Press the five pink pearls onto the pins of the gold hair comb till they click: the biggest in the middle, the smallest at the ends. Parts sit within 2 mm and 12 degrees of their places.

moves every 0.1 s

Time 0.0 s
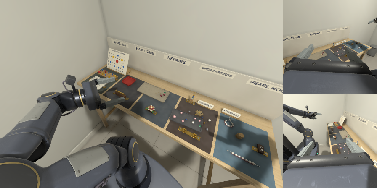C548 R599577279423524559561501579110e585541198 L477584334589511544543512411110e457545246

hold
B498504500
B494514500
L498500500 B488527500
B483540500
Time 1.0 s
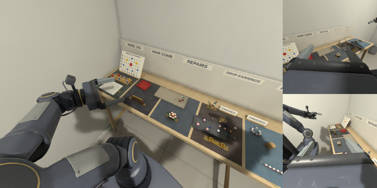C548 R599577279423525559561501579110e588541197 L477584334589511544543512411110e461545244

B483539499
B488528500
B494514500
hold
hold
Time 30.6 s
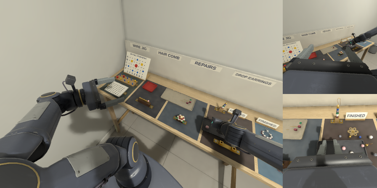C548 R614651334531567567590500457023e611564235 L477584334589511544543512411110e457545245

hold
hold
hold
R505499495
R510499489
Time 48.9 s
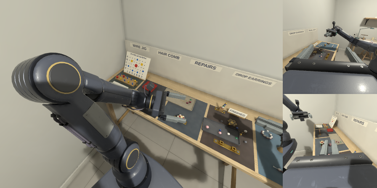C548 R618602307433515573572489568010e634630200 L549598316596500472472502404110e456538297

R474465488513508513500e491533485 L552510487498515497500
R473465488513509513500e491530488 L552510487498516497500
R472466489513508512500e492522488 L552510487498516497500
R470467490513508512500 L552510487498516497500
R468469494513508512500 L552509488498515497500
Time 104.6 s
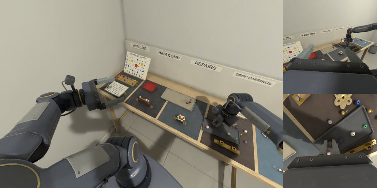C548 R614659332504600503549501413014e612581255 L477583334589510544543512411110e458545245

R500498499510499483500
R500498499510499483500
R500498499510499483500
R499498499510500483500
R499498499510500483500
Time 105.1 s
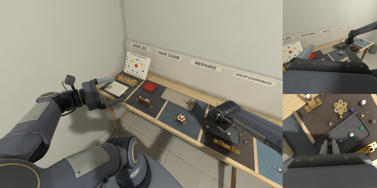C548 R614658331532593519550501413014e607569251 L477583334589510544543512411110e458545245

R499498499510499483500e486486503
R500499499510499483500
R500500499510500482500
R500500499510500482500
R500499499510500483500
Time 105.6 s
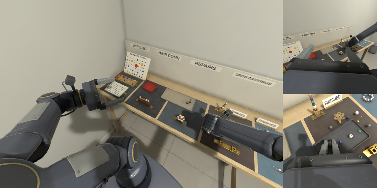C548 R614659331560571536551500414014e599564255 L477584334589510544543512411110e458545245

R500499499510500483500
R500500499509499485500
R499500499508499487500
R500500499506500490500
R500501499505500493500
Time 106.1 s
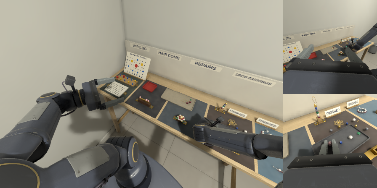C548 R614659331574550545552500415014e594567262 L477584334589510544543512411110e458545245

R500501499503500496500
R500501499501500498500
R500501499
R500502499
hold
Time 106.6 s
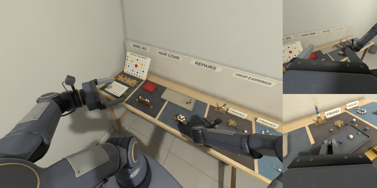C548 R613660331575547546552500415014e593569264 L477584334589510544543512411110e458545245

hold
hold
hold
R501500499
R501501499
hold
R501501498
R501501498500500500500
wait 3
R501500499500500500510
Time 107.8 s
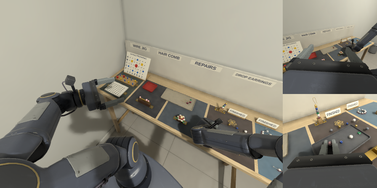C548 R614660331575547547553500415014e594569264 L477584334589510544543512411110e458545245

R501500499500500500508
hold
hold
R500499499
R499497499
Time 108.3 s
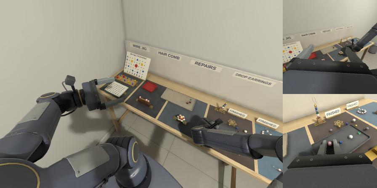C548 R614660331575547547553500415022e594569264 L477584334589510544543512411110e458545245

R499495499
R500494499
R500494499
R500496499
hold
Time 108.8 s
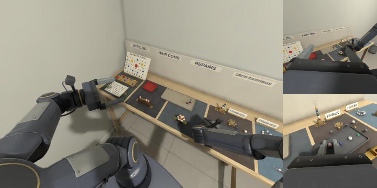C548 R614658331575547547553500415022e593568263 L477584334589510544543512411110e458545245

hold
R500500499499498501500
R500500500498495502500
R500500500496492504500
R500501500495489505500
R501501500494487507500
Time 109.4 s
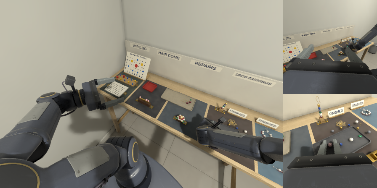C548 R614658331569552550559499420022e596565259 L477584334589510544543512411110e458545245

R501502501493485508500
R500501501494486507500
R500501500495488506500
R500500500496491505500
R500500500497494503500
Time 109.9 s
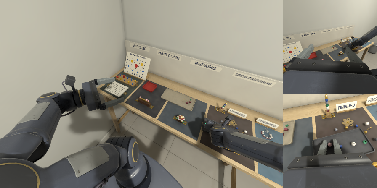C548 R614659332548565558577500437022e600561249 L477584334589510544543512411110e457545245

R500502500
R500503499
R500502499500500500500
hold
R500500499500500500478
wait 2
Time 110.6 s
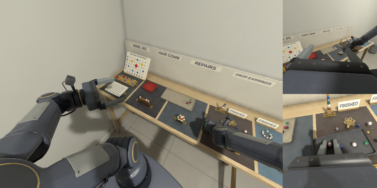C548 R614660332546567559579500439022e601562249 L477584334589510544543512411110e458545245

hold
hold
hold
hold
hold
R499491499
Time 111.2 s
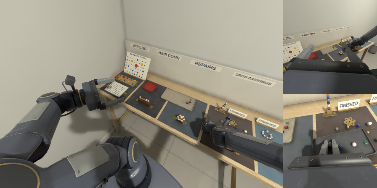C548 R614660332546567559579500439014e601562249 L477584334589510544543512411110e457545245

R498482500500499500500
R490475504500494500500
R480474509500489500500
R468475514500484500500
R460478518500481500500
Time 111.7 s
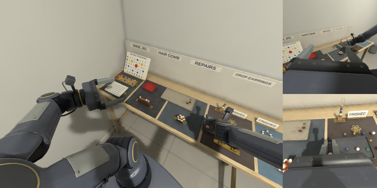C548 R604648337535567566589499454014e596555244 L477584334589510544543512411110e458545245

R455481520500480501500
R453485521501480501500
R452488521501480500500
R451490521500480500500
R452492520500480500500
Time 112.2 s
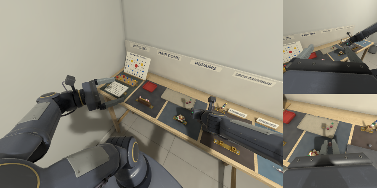C548 R582642347512567573599500484014e589552246 L477584334589510544543512411110e458545245

R451493520500480500500
R456495517500482500500e475497515
R461495516500485500500e494505512
R464497515500485500500
R460497516500483500500
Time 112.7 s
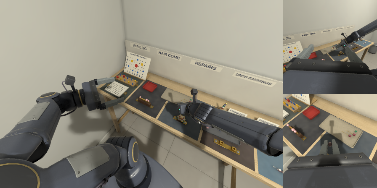C548 R558639357487567573598500518014e586554253 L477584334589510544543512411110e458545245

R455497517501481500500
R450497518501480500500
R451498519500480500500
R451499519500479500500
R452501518501479500500
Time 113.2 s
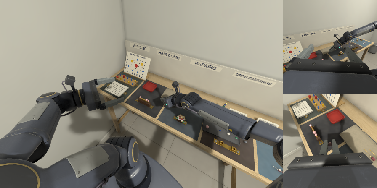C548 R532639367462567563586500552014e597575266 L477584334589511544543512411110e458545245

R452502517501480500500
R451503517501480500500
R452504517501480500500
R454505516500481500500
R460507513500483500500
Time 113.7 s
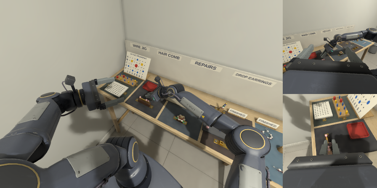C548 R508641377442567546562501578014e587598283 L477584334589511544543512411110e458545245

R468509510501487500500
R480511507501492500500
R489511504
R496508501
R499505499
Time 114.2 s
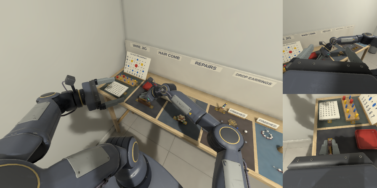C548 R500647380438567540554500584014e577607289 L477584334589510544543512411110e458545245

hold
hold
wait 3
R500498499
hold
R500498499500499500500
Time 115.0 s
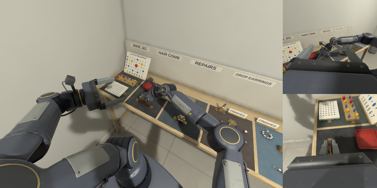C548 R500647380438567540554500584014e578607289 L477584334589510544543512411110e458545245

hold
hold
R500501498
R500504498
R500505499
